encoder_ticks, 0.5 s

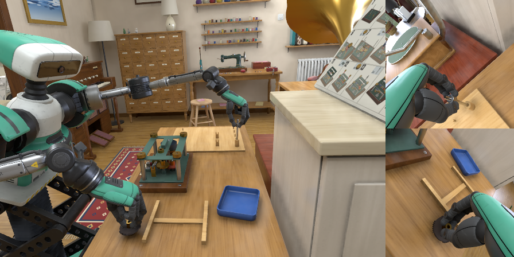R joints 84 96 -63 130 83 -55 19, 479 -302 35, -1 0 -100, 94 34 0, 3, tips 16 38 125, 25 56 125, 6 57 126, -10 40 61, -21 40 55. L joints 114 25 -84 47 81 -64 12, 783 190 106, -1 -1 -100, -98 18 0, 7, tips 16 -36 124, 24 -57 126, 6 -59 125, -10 -40 61, -21 -40 56. Torso joints 114. Base. Camera 690 -790 435, -8 94 -33, 100 7 -6
3001,3138,1329,3527,2989,1420,2260,3,16,38,125,25,56,125,6,57,126,-10,40,61,-21,40,55,3346,2334,1092,2581,2972,1322,2190,7,16,-36,124,24,-57,126,6,-59,125,-10,-40,61,-21,-40,56,114,0,0,2048

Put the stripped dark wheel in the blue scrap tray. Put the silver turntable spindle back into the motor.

3010,3136,1342,3526,3003,1403,2258,0,16,53,120,23,49,123,6,48,122,-10,41,57,-21,41,52,3355,2330,1097,2573,2974,1311,2185,0,17,-53,118,22,-48,123,6,-50,122,-10,-41,57,-21,-41,51,114,0,0,2048
